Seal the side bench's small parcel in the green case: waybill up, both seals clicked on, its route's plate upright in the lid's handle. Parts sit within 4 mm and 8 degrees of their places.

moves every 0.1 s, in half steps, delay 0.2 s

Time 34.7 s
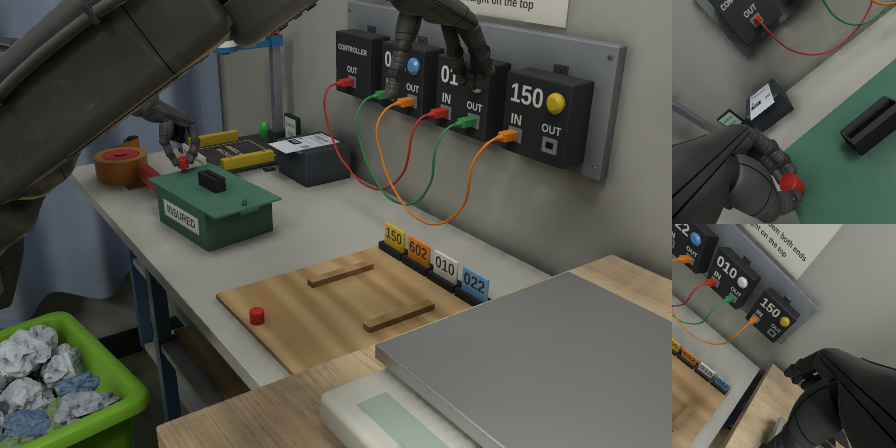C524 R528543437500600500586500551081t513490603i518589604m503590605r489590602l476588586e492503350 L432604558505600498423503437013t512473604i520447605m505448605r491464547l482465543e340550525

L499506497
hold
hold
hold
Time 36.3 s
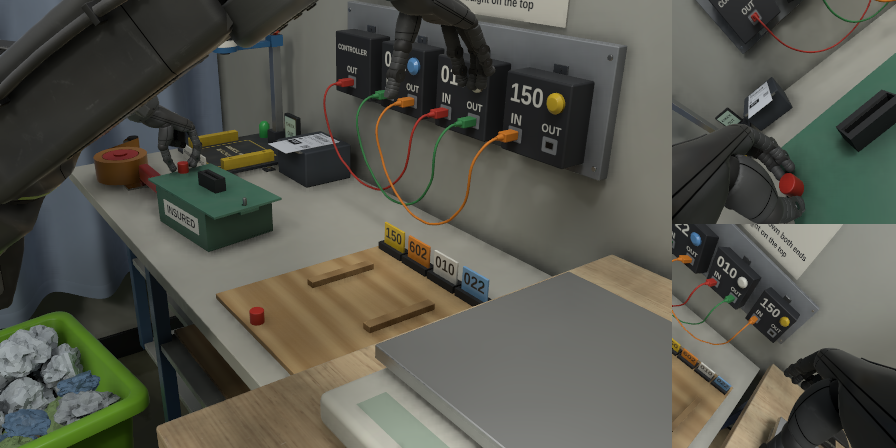C524 R528543437500600500586500551081t513490603i518589604m503590605r489590602l476588586e492503350 L432606558506600498423503437025t512479604i520442605m505442605r491465551l482466546e340550525

L506464505502500505500r500500502l500500503
L519468516504500511500r500500502
L525484523504500511500
L525500523
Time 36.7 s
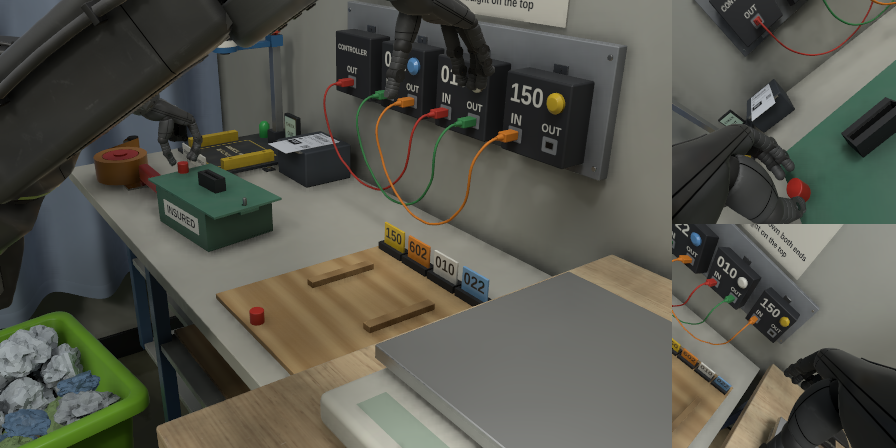C524 R527543437500600500586500551081t513490603i518589604m503590605r489590602l476588586e492503350 L433601559503600499423502437026t513480604i520441605m505442605r491466554l482467550e341549526

L517510515
L508510506
L502510501
L499512497
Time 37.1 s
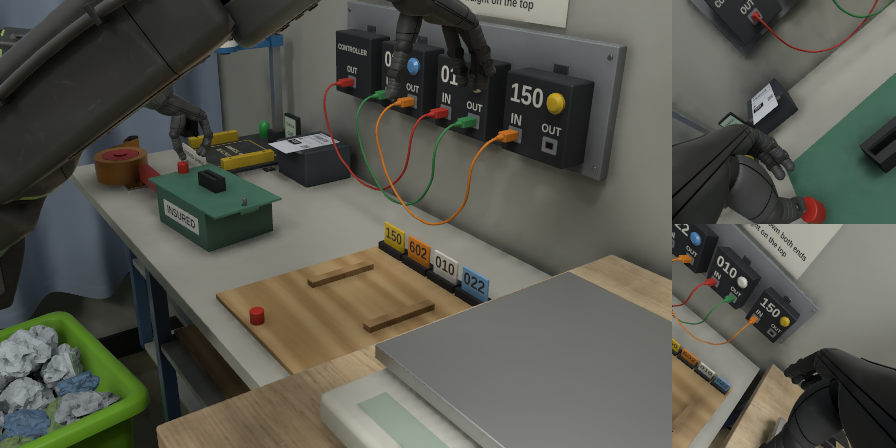C524 R528543437500600500586500551081t513490603i518589604m503590605r489590602l476588586e492503350 L437602563500600500423500436026t513480604i520441605m505442605r491466555l482467550e346547528

L499518497
L499524497
L499526497
Lt502501501
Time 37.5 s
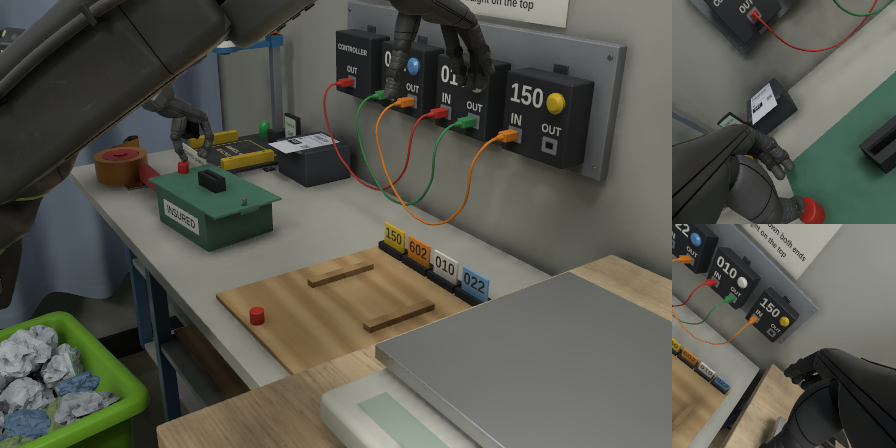C524 R527543437500600500586500551081t513490603i518589604m503590605r489590602l476588586e492503350 L437603562500600500423500437025t511479604i520441605m505442605r491466555l482467550e347547529

hold
Lt504502502
Lt505503502
Lt506503502
L496522503t507507502i500497500m500497500
